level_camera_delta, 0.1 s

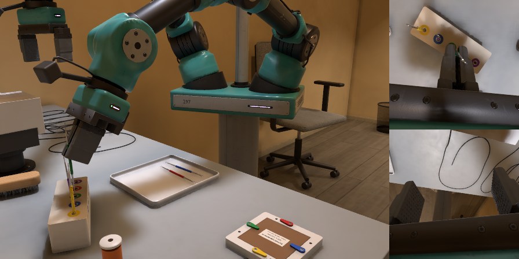R -339 39 755, 0 100 0, -91 0 41, 94. L -188 174 474, -41 85 -35, -66 -1 75, 3. Camera 293, -1 28 96, 100 2 0

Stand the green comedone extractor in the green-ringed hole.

L500506500500500500497
